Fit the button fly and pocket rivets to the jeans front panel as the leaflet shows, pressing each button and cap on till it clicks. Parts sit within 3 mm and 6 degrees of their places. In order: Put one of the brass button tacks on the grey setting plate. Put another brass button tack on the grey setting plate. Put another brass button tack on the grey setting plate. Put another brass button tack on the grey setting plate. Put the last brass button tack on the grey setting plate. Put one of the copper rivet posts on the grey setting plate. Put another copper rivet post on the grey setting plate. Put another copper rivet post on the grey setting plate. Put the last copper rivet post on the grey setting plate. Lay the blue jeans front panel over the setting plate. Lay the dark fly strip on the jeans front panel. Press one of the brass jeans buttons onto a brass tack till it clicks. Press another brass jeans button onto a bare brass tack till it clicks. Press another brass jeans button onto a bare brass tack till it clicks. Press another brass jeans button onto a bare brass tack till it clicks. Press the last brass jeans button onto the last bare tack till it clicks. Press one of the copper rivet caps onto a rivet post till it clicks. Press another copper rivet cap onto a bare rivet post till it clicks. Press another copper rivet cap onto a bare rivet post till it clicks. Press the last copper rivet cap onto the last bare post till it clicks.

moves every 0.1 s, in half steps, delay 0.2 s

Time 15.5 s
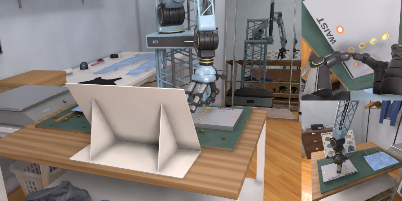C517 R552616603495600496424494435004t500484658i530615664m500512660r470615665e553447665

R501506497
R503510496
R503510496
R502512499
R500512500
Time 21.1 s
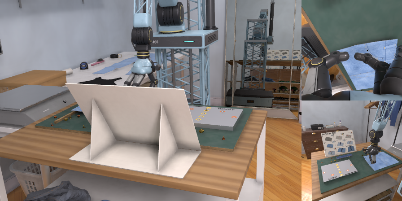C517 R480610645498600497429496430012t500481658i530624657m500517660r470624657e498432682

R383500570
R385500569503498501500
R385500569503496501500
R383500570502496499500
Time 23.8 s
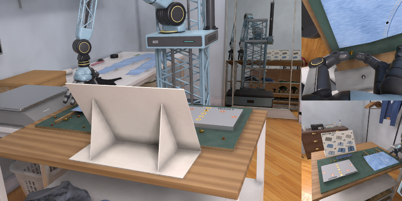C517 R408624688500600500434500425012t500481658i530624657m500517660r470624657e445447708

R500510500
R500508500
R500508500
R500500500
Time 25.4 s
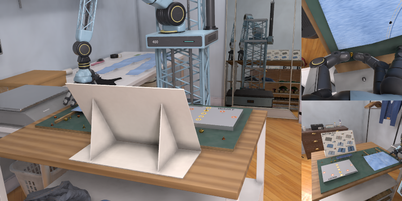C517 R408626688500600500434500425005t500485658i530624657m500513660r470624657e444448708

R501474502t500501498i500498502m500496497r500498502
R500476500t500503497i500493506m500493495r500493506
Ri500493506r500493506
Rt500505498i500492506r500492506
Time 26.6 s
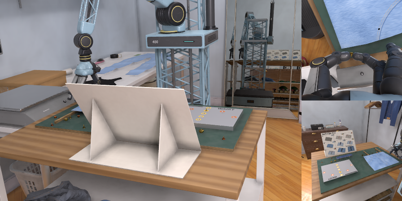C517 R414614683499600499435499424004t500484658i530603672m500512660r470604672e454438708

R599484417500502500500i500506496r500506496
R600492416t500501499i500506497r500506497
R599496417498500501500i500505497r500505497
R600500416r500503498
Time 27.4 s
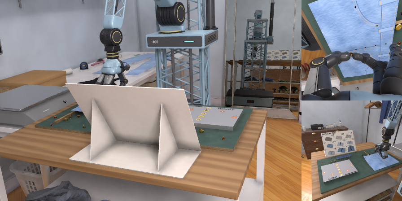C517 R455610649498600498434497425004t500484658i530613666m500512660r470613666e485434686

R600500416
R600498416r500501499
R600498416498500501500
R601500418
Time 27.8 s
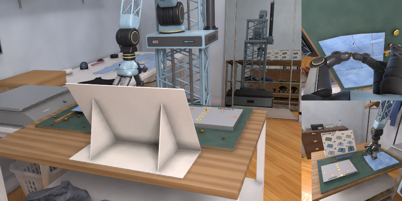C517 R476610631498600498434497425004t500484658i530615665m500512660r470614665e501436676

R601500418498500501500
R599498417
R599498417
R600500416498500501500
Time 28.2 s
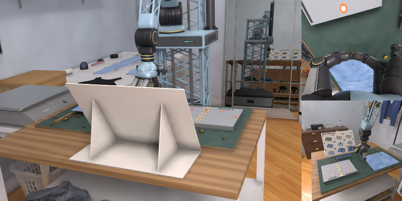C517 R496610614497600497434496425004t500484658i530615665m500512660r470615664e519439669

R600500416496500502500
R599500417
R600504418
R599510417
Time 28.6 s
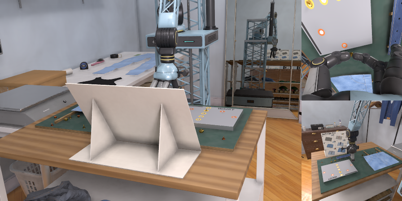C517 R517610597496600496434495425004t500484658i530615665m500512660r470615664e535445664

R592516422497500499500
R578520434
R556522452
R534522471498500501500
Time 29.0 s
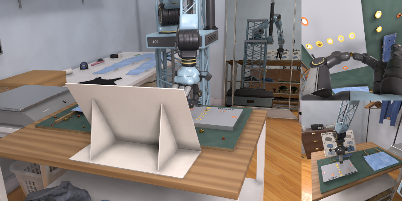C517 R536613581496600496434494425004t500484658i530615665m500512660r470615664e547455658

R518518486
R506512495
R501506497
hold
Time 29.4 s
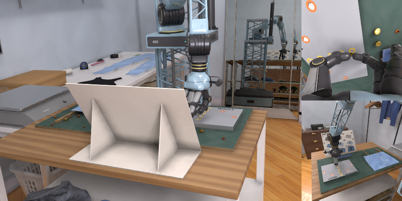C517 R541617577496600495434494425004t500484658i530615665m500512660r470615664e551460655

hold
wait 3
R498502501
R496506502
R496510500
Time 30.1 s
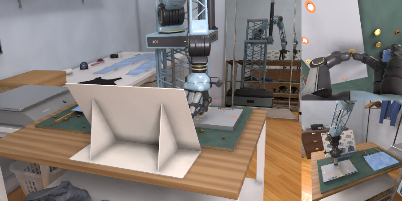C517 R541617576496600495434494425004t500484658i530615665m500512660r470615664e551460655

R495510498
R496510500
R498510501
R500508500
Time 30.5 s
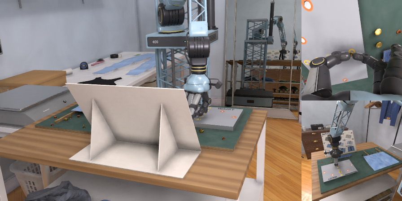C517 R540619576496600495434494425004t500484658i530615665m500512660r470615664e550462654

R499506498
R500506500
R500506500
R500506500
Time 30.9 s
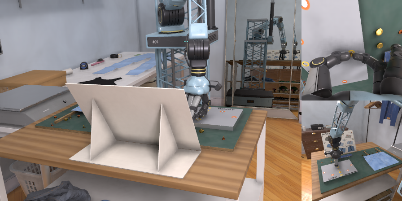C517 R540621576496600495434494425004t500484658i530615665m500512660r470615664e550463654

R500506500
R500500500
hold
hold
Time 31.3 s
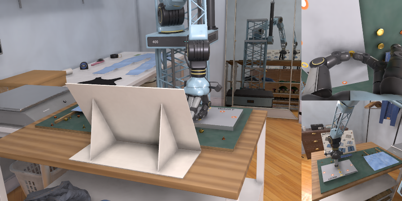C517 R540622576496600495434494425004t500484657i530615665m500513660r470615664e550463653

hold
hold
hold
R498498501
hold
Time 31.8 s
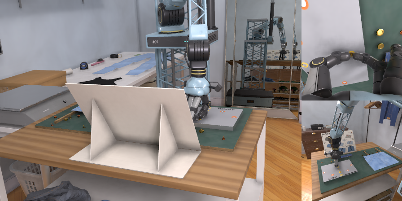C517 R540622576496600495434494425004t500484657i530615665m500512660r470615664e550463653

hold
R500500500
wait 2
R500498500
hold
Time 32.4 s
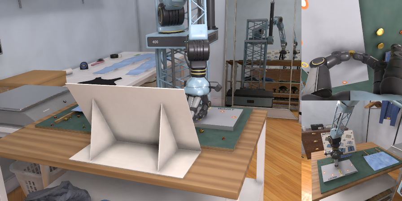C517 R540621576496600495434494425004t500484657i530615665m500512660r470615664e550463653

hold
R500500500
hold
R500502500t500501500
Rm500499500
R500500500t500499500m500501500
hold
Rt500498500m500502500
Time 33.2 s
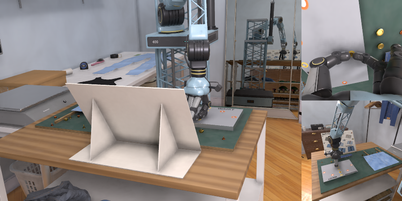C517 R540622576496600495434494425005t500484657i530615665m500512660r470615664e550463653

Rt500498500
R500500500t500497500m500503500
Rt500497500m500502500
Rt500497500
hold
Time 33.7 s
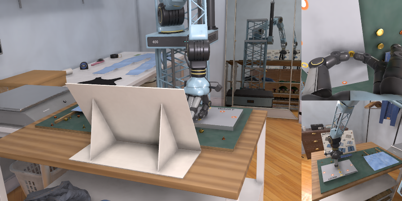C517 R540622576496600495434494425011t500481657i530615665m500516660r470615664e550463653

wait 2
R500496500
R500490500
R500482500t500501501i500503498m500501500r500503498
R498476501i500506495r500506496
R496462502i500507494r500507495
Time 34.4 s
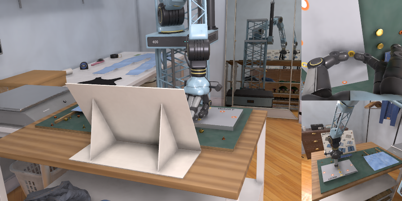C517 R540620576496600495434494425012t500480657i530615665m500516660r470615664e550462654

R490446503t500501500i500506495r500505496
R474426502500498500500i500504496r500503497
R451416505i500502498
R421424505502496499500i500502499r500502498
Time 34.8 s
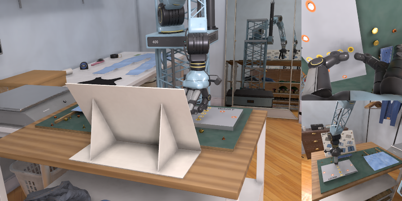C517 R539611576496600495434493425012t500481658i530623659m500517661r470623659e549455658

R398440508504492498500r500504496
R380466509504492498500
R374484510502492499500
R372494511502492499500
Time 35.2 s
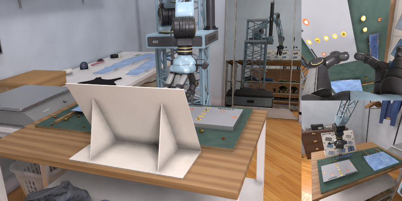C517 R522597578497600495437494422012t500481658i530625657m500517661r470622660e536446663

R372498511502492499500
R372500510502492499500
R372500510502492499500
R372498510502492499500
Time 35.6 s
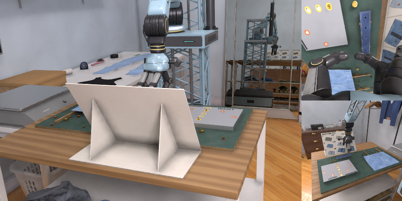C517 R496596580498600496442496419012t500481658i530625657m500517661r470622660e519447663

R372500510502492499500
R374500510502492499500
R372500511502492499500
R372500510500492500500
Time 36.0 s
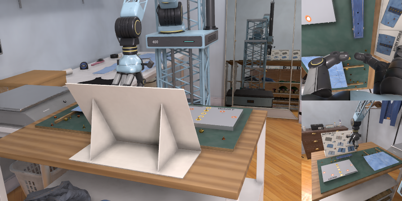C517 R469596582499600498447498415012t500481658i530625657m500517661r470622660e502450663

R373504512500492500500
R377516510503492501500
R383534509503492501500
R398564508500494500500
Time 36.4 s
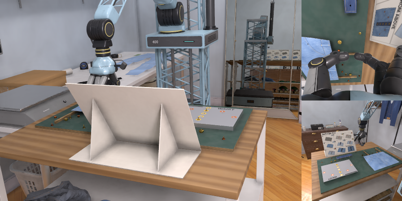C517 R443596584500600499452499412012t500481658i530625657m500517661r470622660e486457664

R416584508500494500500
R446588504
R473580501
R491558500
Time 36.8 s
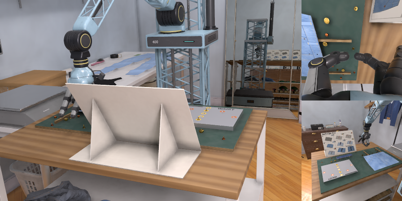C517 R423610585501600501457501410012t500481658i530625657m500517661r470622660e473472661

R496538502
R500518500
hold
hold
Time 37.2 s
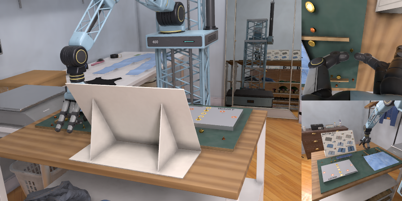C517 R421621586500600500457501410012t500481658i530625657m500517661r470622660e471478659

hold
hold
R500502500
R500506500
R500510500
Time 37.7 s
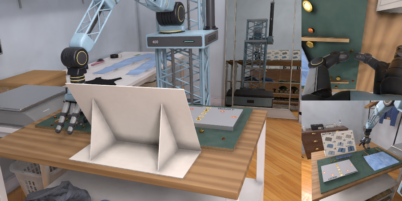C517 R421621585500600500457500410012t500481658i530625657m500517661r470622660e471478659

R500512500
R500512500e503510494
R500512500e503510494
R500510500e501506497
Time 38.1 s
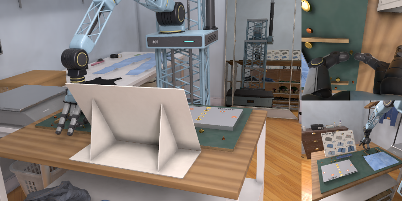C517 R421623585500600500457500410012t500481658i530625657m500517661r470622660e471480658

R498510501e499506498
R498508501
R500508500
R500508500
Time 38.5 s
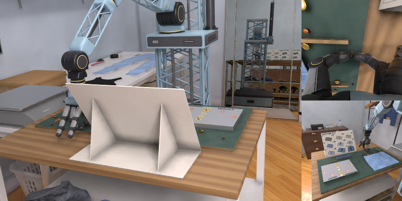C517 R421626585500600500457500410012t500481658i530625657m500517661r470622660e471482658

R500508500
R500498500
hold
hold
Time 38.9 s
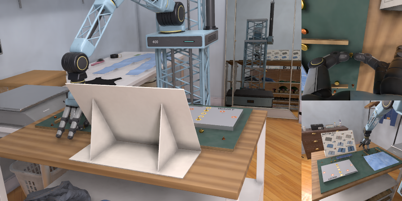C517 R421626585500600500457500410011t500481657i530625657m500516660r470622660e471482658

hold
R500500500
hold
R501500502
hold
R500502500t500503500m500496500r500503497
Rt500505500m500495500
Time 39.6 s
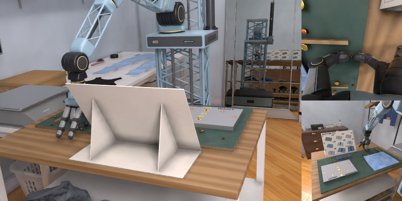C517 R421626585500600500457500410012t500481658i530625657m500517660r470622660e471482658

Rm500495500
Rt500504500m500495500
R501498502t500499500m500499500
R501490502t500501499i500498502m500496498r500502498
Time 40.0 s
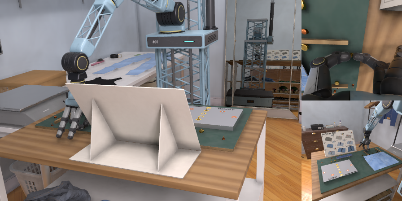C517 R421626585500600500457500410004t500485658i530625657m500513661r470621660e471482658

R500482500t500502498i500493506m500494496r500499501
R500474500t500503498i500493506m500494496r500494505
R500476500t500505497i500492506m500493496r500492506
Ri500492506r500492506
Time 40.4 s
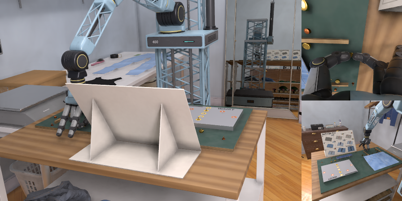C517 R421623585500600500457500410004t500484658i530619662m500512660r470618663e472479658

Ri500492506r500494504
Ri500492505r500494504
Ri500492505r500494503
R501488502t500504498i500492505m500494497r500495503
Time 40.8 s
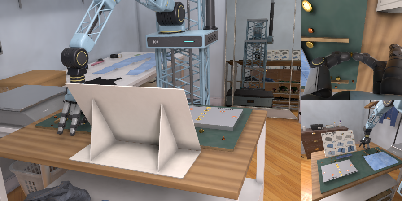C517 R421622585500600500457500410004t500484658i530610669m500512660r470609669e472478659

R503464501t500503499i500493504m500495498r500496502
R513436502i500497502m500496498r500497502
R530414505500496500500i500501499r500499500
R555410510500488500500t500502498i500504497m500497498r500502498
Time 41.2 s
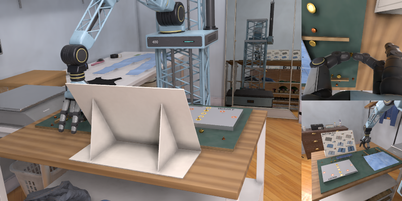C517 R422615585500600500457500410004t500484658i530602673m500512660r470604672e474473660

R583418515500480500500t500502499i500506496r500505497
R603436520500476500500i500507496m500497499r500507496
R618460522500472500500i500506496r500506496
R627480522500470500500i500505497r500504497
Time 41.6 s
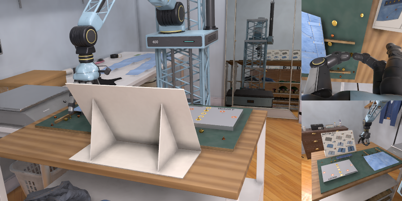C517 R437598588499600499468498405004t500484658i530608670m500512660r470608670e483455666

R627494522500470500500t500501499r500504498
R628498521500472500500i500503498r500503498
R627500523500472500500
R627500523499472498500i500502499r500504497
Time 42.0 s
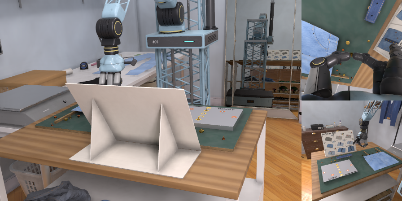C517 R463596593499600497489497401004t500484658i530613666m500512661r470615665e495444671

R627498523499470498500m500498499
R627498522499470498500
R629500523500472500500i500502498
R627500522500472500500
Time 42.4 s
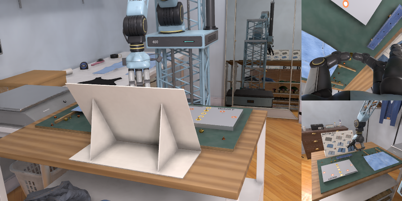C517 R490596598500600496510496401004t500484658i530615665m500512661r470617663e505437673

R627500523499472498500
R626500524499472498500i500499500r500501499
R626500524499472498500
R627504523501470497500
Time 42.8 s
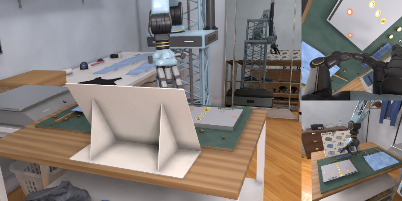C517 R516596603501600495530495405004t500484658i530616664m500512661r470618663e517433675

R626512520499470498500
R619528521499472498500
R612550520499472498500
R592568517499478498500
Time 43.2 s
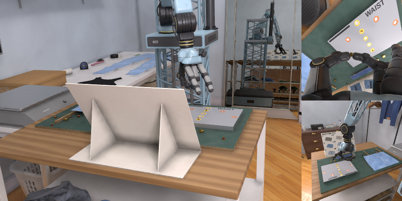C517 R542598608503600495549494413004t500484658i530615664m500512661r470616664e528433675

R563578512499486498500
R535568506
R515550503
R504530500
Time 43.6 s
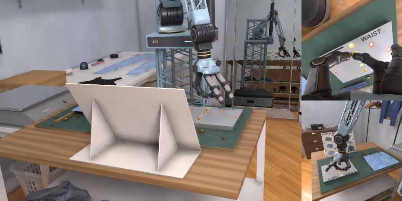C517 R556613610504600495559494419004t500484658i530615664m500512661r470616664e536442666

R500516500
hold
hold
hold
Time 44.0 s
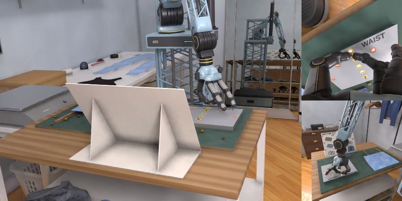C517 R557617610504600495558494419004t500484658i530615664m500512661r470616664e537445664

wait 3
R500502500
R499508503
R499512503
R499512503
R500508500
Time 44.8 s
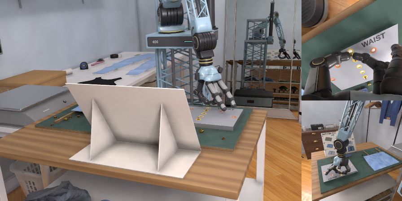C517 R557618610504600495558493419004t500484658i530615664m500512661r470616664e537446663

R500508500
R500506500
R500506500
R500506500
